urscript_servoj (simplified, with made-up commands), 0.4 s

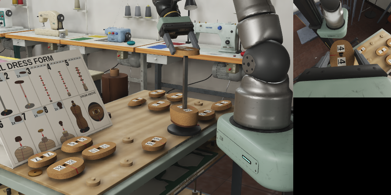R joints 80 23 7 104 2 98 7, 143 -318 292, -12 70 -70, 99 17 -1, 79. Torso joints 570. Base. Camera 580 881 492, -24 -93 -27, -97 25 -1
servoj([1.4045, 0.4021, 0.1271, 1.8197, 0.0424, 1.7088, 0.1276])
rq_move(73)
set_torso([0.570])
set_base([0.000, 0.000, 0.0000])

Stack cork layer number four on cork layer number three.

servoj([1.3966, 0.4531, 0.1171, 1.8554, 0.0384, 1.6204, 0.1221])
rq_move(91)
set_base([0.000, 0.000, 0.0002])
